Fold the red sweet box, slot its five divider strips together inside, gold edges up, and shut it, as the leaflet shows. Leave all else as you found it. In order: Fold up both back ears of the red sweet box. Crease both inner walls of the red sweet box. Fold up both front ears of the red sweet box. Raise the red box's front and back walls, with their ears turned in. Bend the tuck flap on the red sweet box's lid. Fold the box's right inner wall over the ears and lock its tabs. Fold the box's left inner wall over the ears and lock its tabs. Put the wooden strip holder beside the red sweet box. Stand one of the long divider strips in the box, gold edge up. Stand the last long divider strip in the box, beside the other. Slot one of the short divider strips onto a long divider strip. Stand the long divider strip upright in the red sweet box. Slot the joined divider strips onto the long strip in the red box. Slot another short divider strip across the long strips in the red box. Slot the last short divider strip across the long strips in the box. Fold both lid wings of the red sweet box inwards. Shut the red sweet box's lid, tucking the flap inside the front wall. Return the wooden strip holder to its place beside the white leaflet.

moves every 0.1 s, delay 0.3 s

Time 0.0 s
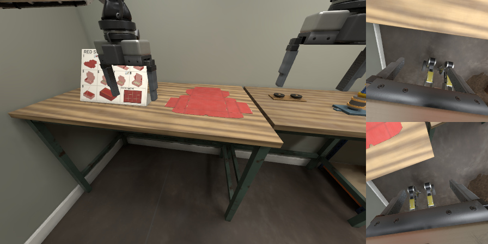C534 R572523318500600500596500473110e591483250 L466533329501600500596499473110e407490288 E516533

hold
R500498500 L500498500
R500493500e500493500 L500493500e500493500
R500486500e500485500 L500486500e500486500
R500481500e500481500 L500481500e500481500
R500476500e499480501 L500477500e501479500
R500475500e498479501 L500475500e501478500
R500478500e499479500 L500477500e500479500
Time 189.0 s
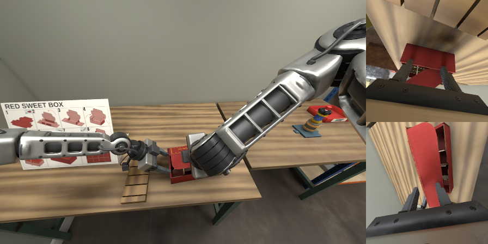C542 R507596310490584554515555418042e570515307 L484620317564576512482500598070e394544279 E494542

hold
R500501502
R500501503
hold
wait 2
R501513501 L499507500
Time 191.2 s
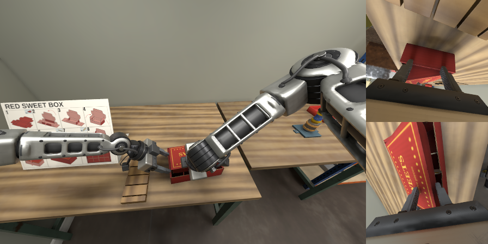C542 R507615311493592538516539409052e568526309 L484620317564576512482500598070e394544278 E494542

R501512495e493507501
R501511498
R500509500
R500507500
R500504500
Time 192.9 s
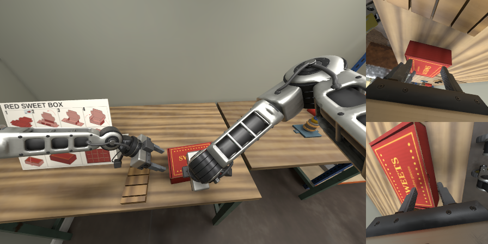C542 R508616304493593537516537409051e568525309 L476609315563576512482500598103e385536270 E494542

R467491502495527505500 L457471476498500509500
R458496503494533506500 L457471475497500510500
R452501503493537507500 L456471475497500511500
R449504505493538507500 L456470476497500512500
R448507507493538508500 L456470477497501513500
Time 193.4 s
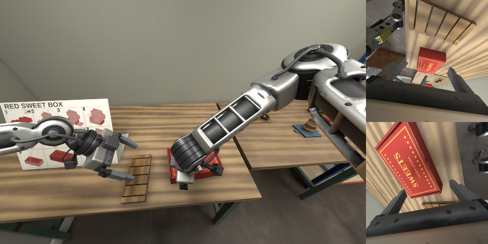C542 R496607304499595532481531407110e555526310 L453592301555583511482500598110e372529244 E494542

R449510508493538508500 L455470477497501512500
R452512510493537507500 L455470476498500512500
R455513511494536507500 L456472477498500512500
R463514510495532507500 L464477481498500509500
R471513510496527506500 L474484487498500505500
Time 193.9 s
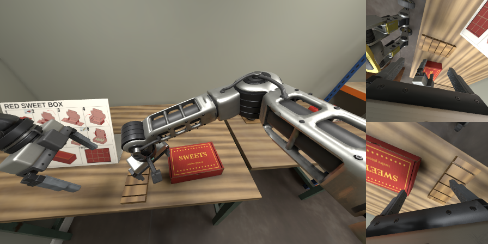C542 R468611308504599516420513442110e533539307 L429575288536593507482500598110e369531223 E494542

R481510508497520504500 L486492494
R489507505498513503500 L495498498499500501500
R496504504500506502500
hold
R500500500500500500500
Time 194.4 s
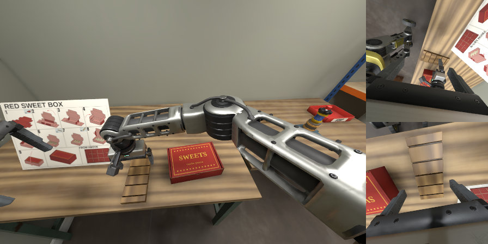C542 R452617312501600505401501489110e521547301 L415566281526596505482500598110e369533216 E494542

hold
R500500500
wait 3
R501500499
hold
hold
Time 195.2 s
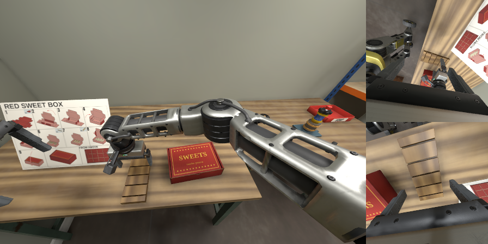C542 R451618313500600505400500492110e521547301 L415566281526597504482500598110e369533216 E494542

hold
R499508499
R499516498
R500521499
R500523501
R500524502
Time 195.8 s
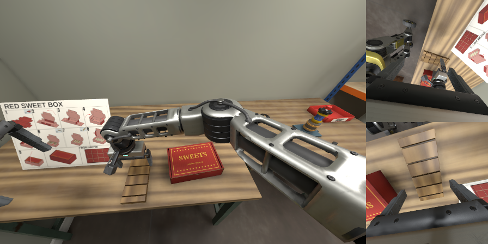C542 R451620312500600505400500492110e521549301 L415566281526597504482500598110e369533216 E494542

R500522501
R500517500
R500511500
R500505501
R500501501
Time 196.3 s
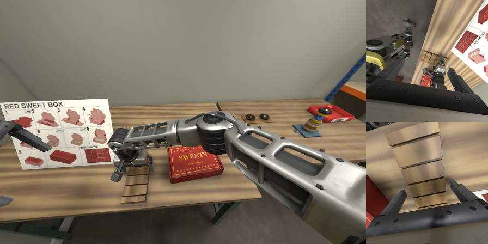C542 R451632312500600505400500492110e519555298 L415567281526597504482500598110e369533216 E494542

hold
R500500500500500500460
R500500500500500500460
R500500500500500500460
R500500500500500500490
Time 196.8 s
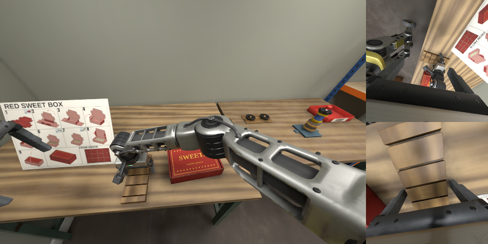C542 R451634312500600505400500492110e518556297 L415567281526597504482500598110e369533216 E494542

R500500500500500500490
R500500500500500500490
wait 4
R500499500
R500496500
R500491500
R501486500
R509481498
R518476496
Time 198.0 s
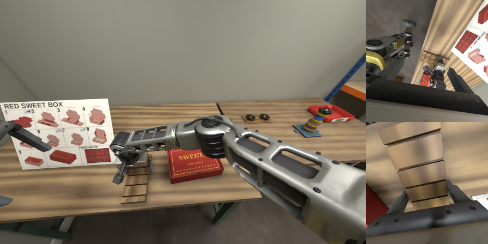C542 R451633312500600505400500492089e519555298 L415567281526597504482500598110e369533216 E494542

R530468494500497500500
R540462492500492500500
R546462491499484500500e549472518
R550464491499477499500e551473513
R552467492500474499500e553474508 L500500500
